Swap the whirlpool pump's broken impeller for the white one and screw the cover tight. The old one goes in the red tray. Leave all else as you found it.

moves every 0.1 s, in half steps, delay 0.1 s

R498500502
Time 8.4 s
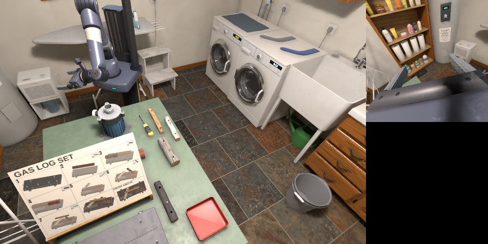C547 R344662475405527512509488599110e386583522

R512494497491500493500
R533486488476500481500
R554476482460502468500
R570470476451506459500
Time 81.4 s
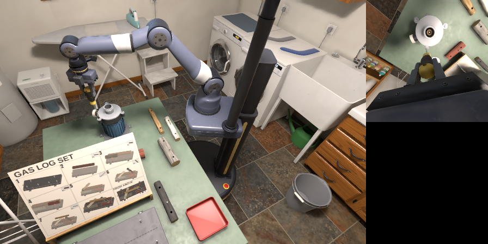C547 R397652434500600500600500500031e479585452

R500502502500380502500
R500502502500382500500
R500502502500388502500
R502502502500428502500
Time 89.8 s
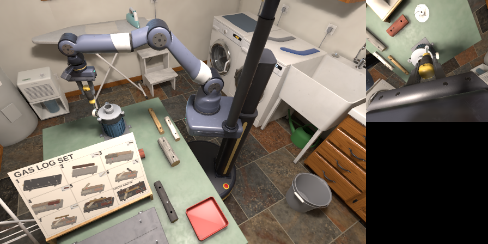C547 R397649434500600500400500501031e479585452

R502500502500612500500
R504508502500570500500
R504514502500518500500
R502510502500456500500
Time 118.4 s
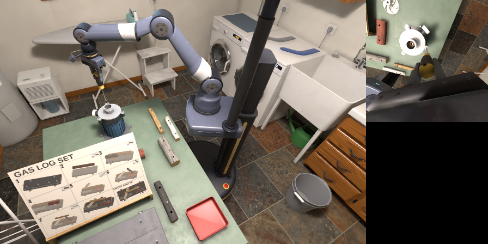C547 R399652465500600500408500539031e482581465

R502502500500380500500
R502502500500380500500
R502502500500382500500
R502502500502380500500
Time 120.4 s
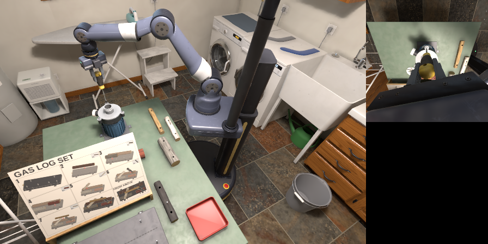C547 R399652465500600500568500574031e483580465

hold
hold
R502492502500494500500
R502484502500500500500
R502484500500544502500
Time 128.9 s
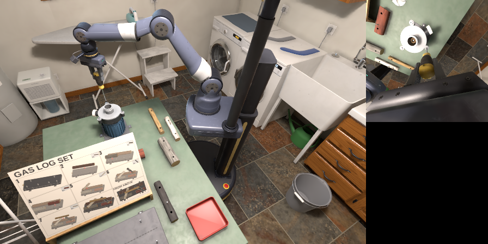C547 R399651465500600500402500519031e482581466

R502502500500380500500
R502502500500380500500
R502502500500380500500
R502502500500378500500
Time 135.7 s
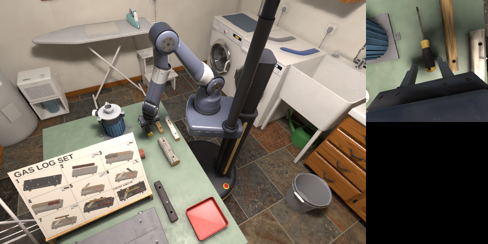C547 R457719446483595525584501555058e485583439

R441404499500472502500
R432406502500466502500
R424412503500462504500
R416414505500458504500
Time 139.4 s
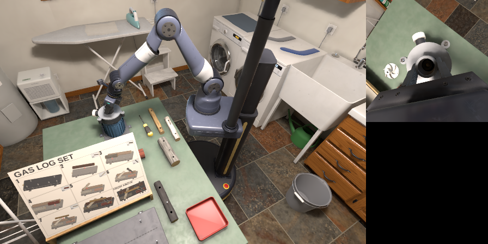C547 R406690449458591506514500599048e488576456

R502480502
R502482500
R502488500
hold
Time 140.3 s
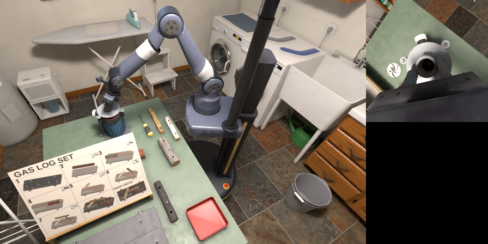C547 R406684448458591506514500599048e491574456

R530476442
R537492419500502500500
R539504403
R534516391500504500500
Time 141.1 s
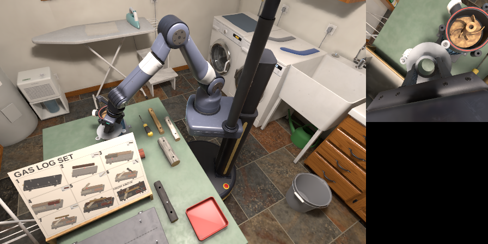C547 R415688412459591508518500598048e494576439

R426558472500504500500
R411560500498504500500
R406558519
R403556533498502502500
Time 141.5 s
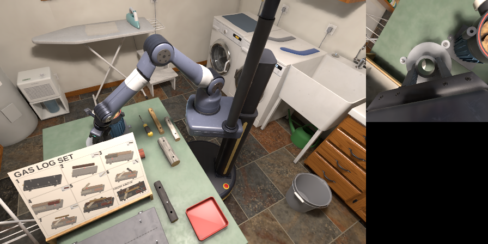C547 R398701406460591509522500598048e481591432

R406556539500502502500
R418556539500502502500
R434558536
R453560529
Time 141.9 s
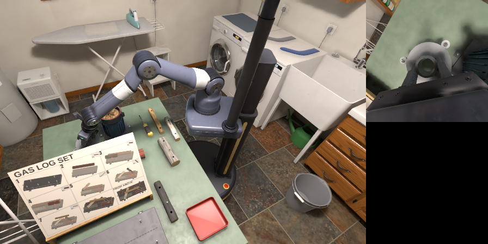C547 R379714413460591510523500597048e468609433

R470560519
R487552512
R497542506
R500526502500502500500
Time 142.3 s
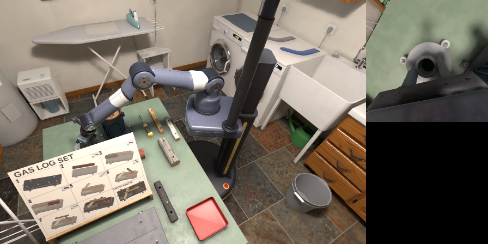C547 R373727416459591510523500597048e461623435

R502516502500502500521
R502506502
hold
R502500502
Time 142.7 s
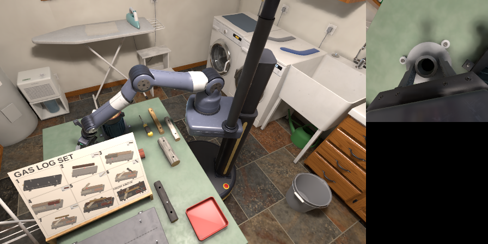C547 R373730416459591510524500597065e460626434

hold
hold
hold
R502476502
R504452502500500500482
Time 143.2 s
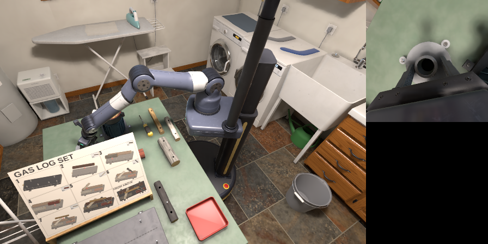C547 R373730416459591510524500597069e460626434

R512430499
R524420495500498500500
R536408494
R549402492
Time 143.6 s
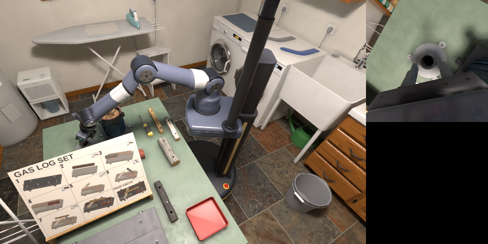C547 R377715416459591510523500597051e464615435

R560402493500498500500
R568402494
R573404502500496498500
R574408512500496498500
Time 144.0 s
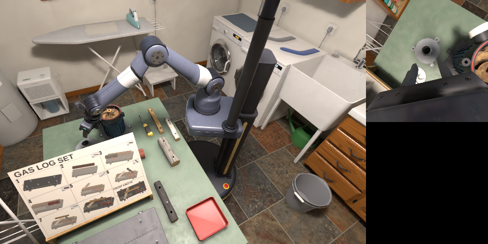C547 R390694414458590509522500598051e476595436

R572422530500496500500
R568436549500496500500
R554460572500496498500
R538482590500494498500
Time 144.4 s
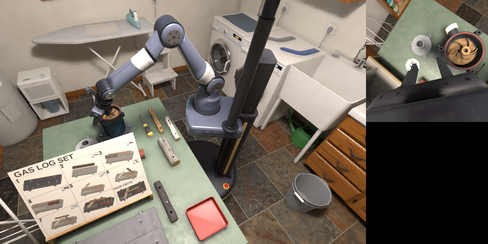C547 R404679421458590507518500598051e490578443

R521504600
R507520598500496500500
R496526587
R492522569500498500500
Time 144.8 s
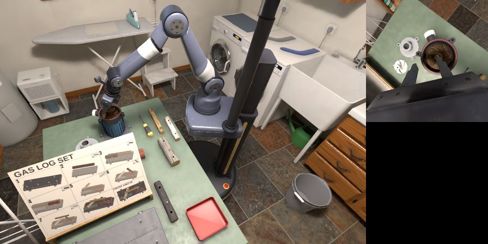C547 R408681442458591506515501599051e495572453

R496512539
hold
R502500500
hold
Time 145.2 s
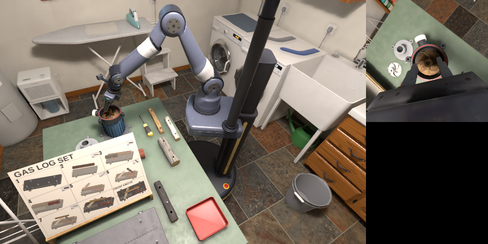C547 R407683449458591505514501599051e493573457

hold
hold
R502512502500500500492
R502526502
R500536502
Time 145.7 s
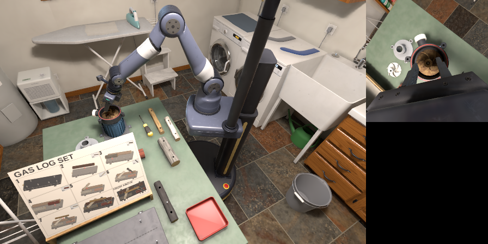C547 R407685449458591506514500599043e492574456

R502536502
R502530502
R502520502
R502508502
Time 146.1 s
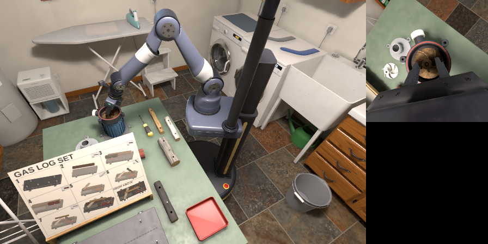C547 R407693449459591505514500599043e488577456

hold
R502498500
R500498500500500500460
R500498500500500500460
R502498502500500500462
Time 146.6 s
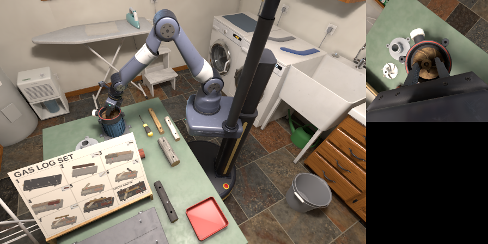C547 R407693449459591506514500599038e487578455

hold
hold
hold
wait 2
R500484502
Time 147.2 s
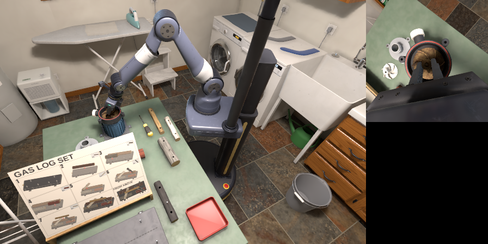C547 R407693449459591506514500599024e487577456

R502468500
R504452500
R510446497500498500500
R525448487500494500500
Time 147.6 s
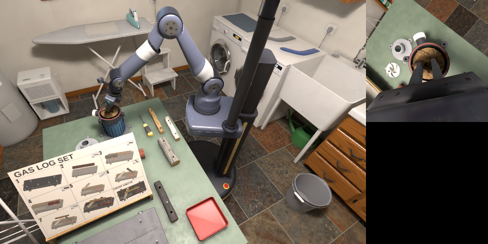C547 R407686449458591506514500599024e490575456

R541454473502490498500
R562464459502486496500
R581472447500482496500
R594482437500478496500
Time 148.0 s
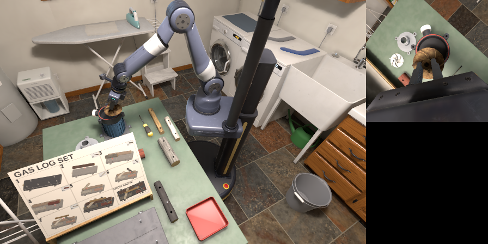C547 R417677441460591503505499600024e501569455

R599490430502476496500
R600496426502474496500
R598502426499474494500
R596508427499474494500
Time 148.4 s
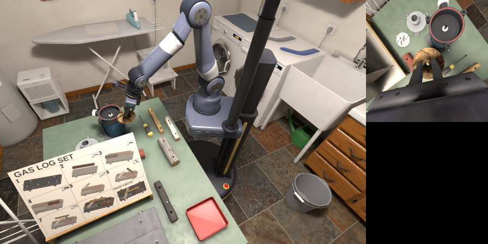C547 R438675426462592497487498599024e514563453

R598512422500474496500
R596516421498476496500
R594518421498476496500
R592522421498474498500
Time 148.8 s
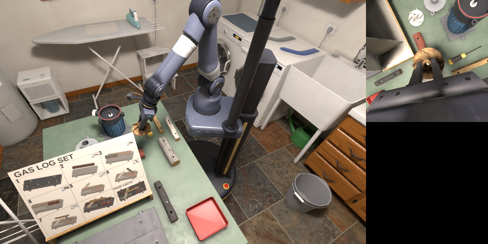C547 R459678410466593490469499595024e523561451

R591526419498474498500
R589530417498474498500
R585530418498476498500
R587532414498476498500
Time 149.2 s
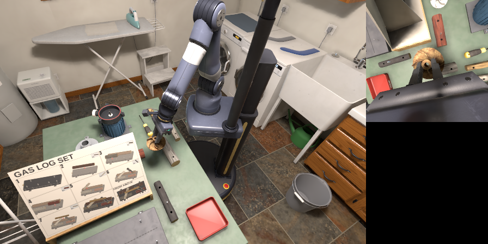C547 R478684392469593483452499588024e526562444

R587534414498474498500
R585534412498474498500
R581534412498476498500
R578534411496476500500
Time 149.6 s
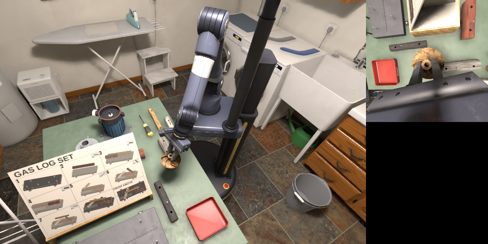C547 R496691374473594477436500577024e529565432

R578534411496476500500
R578534409496474500500
R576532409496476502500
R576530407496476502500
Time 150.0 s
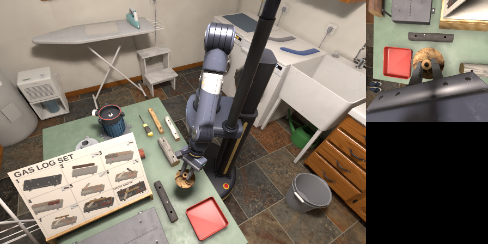C547 R513698354476593471423501564024e534572417

R574528407496476502500
R570526408496476502500
R565522414494478501500
R554518427496482500500
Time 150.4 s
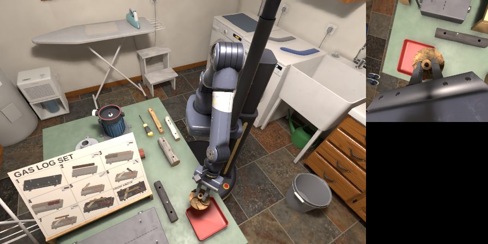C547 R529704334480592466413500550024e541581405

R542514441496484502500
R522508467
R507500489
hold
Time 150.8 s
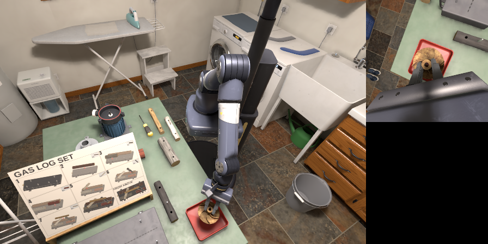C547 R536707324482591462409500542024e545587398

R498498502
R500504502
R498524500
R496546500
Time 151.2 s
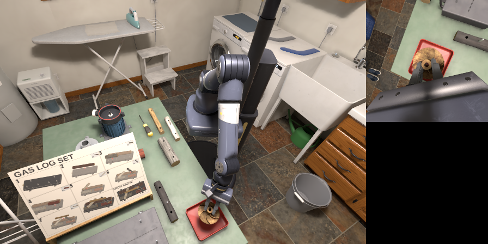C547 R536708323482591462409500542024e545588398

R496564500
R498570500
R498562500
R498548502
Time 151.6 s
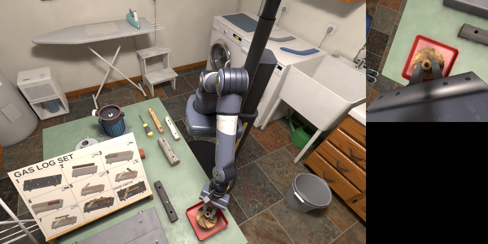C547 R536722323482591462409500542024e545596391

R498532502
R500520502500500500521
R500508502
hold
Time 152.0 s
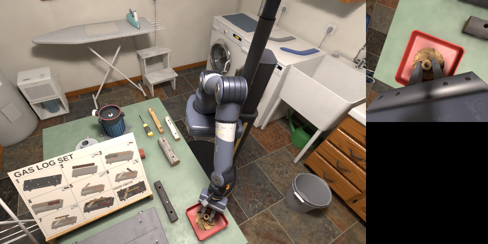C547 R536728323482591462409500542031e545602387

hold
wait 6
R496498502
hold
hold
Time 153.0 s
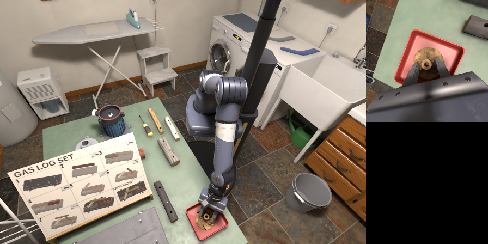C547 R535728323482591462409500542045e545602387

hold
R500478504
R499454506500500500505
R490436521
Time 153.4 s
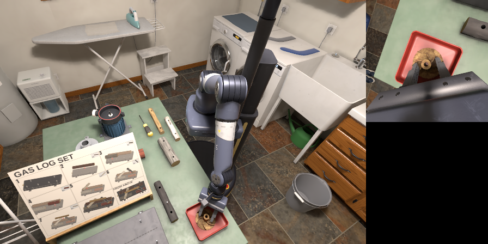C547 R535725323482591462409500542045e545601388

R482432538500504498500
R471436562502508498500
R461442581504510498500
R452448596504512498500
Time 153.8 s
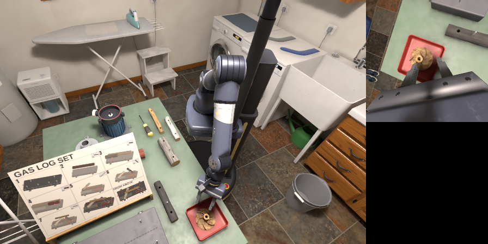C547 R530712333482591463411500546050e543588397

R447452603504514500500
R441456603504516500500
R437460602504518498500
R431464604504522498500
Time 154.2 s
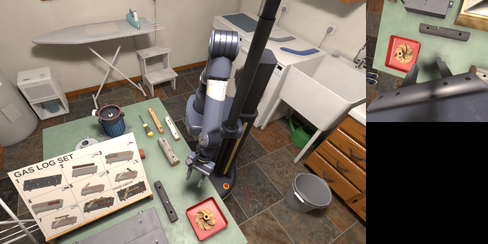C547 R519702355479592468416500555050e537575412

R429466603504526498500
R425468599504528498500
R418472598504530500500
R414476596504534500500
